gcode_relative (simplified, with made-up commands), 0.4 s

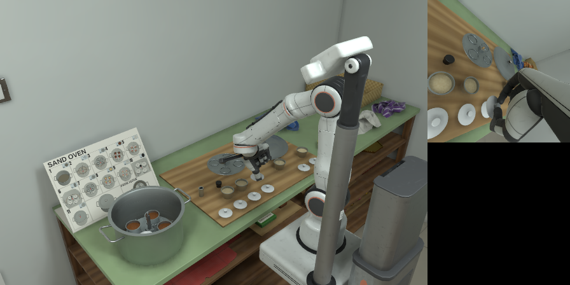R 453 -90 113, -22 -28 -94, 75 -66 2, 1, tips 25 50 155, 26 81 156, 9 64 90, -14 61 80, -31 59 73. Base. Camera -504 925 1110, 67 -54 -51, -64 -77 -2

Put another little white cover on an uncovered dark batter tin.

G91 G1 X6.7 Y93.6 Z23.4 A-0.1 B-0.2 C4.7 S0.0
